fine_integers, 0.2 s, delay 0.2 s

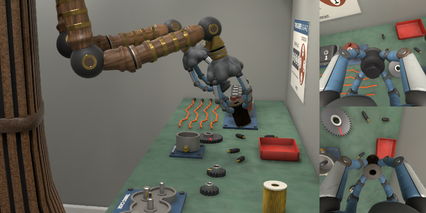R 676 -207 183, 38 2 -93, 47 -87 17, 49, tips 0 -34 178, 34 0 178, 0 35 178, -35 0 178. L 690 91 217, 63 -16 -76, 18 -92 34, 63, tips 0 41 178, 42 0 178, 0 -42 178, -41 1 178. Base. Camera 174 -1655 500, 15 97 -21, 99 -16 0
67645,-20720,18277,29056,7823,5766,4911,0,-3387,17810,3416,-44,17817,36,3484,17834,-3465,27,17832,68979,9093,21677,26834,4155,9319,6339,0,4143,17790,4163,8,17832,-34,-4155,17793,-4128,62,17839,0,0,0

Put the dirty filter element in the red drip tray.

75784,-23210,17477,30042,7263,2990,3434,0,-1364,16785,524,96,16276,-142,483,16234,-407,-110,16196,69093,9028,21625,26838,4154,9307,4891,0,2117,16872,1065,88,16428,-41,-1192,16356,-1124,138,16436,7,3,0
